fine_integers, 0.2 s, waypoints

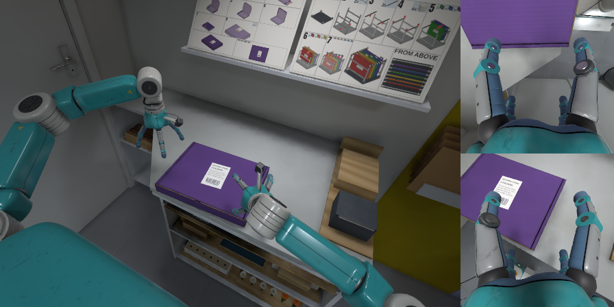R 495 -119 141, 67 37 -65, -6 -84 -54, 126, tips 0 -73 123, 73 0 123, 0 73 123, -73 0 123. L 529 242 166, 0 0 -100, -68 -74 0, 126, tips 0 73 123, 73 0 123, 0 -73 123, -73 0 123. Base. Camera 73 -230 678, 68 31 -67, 46 -89 6
49453,-11935,14106,-24393,3548,-9142,12610,0,-7271,12328,7286,0,12288,0,7312,12289,-7288,0,12308,52935,24223,16554,29243,-11426,3,12610,0,7307,12339,7253,0,12334,0,-7255,12335,-7283,0,12315,0,0,0

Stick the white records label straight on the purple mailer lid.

49509,-11980,14081,-24394,3596,-9156,12610,0,-7261,12311,7288,0,12280,0,7301,12296,-7270,0,12265,52791,24396,16707,29275,-11448,-22,12610,0,7297,12344,7381,0,12269,0,-7280,12227,-7291,0,12309,2,-1,0
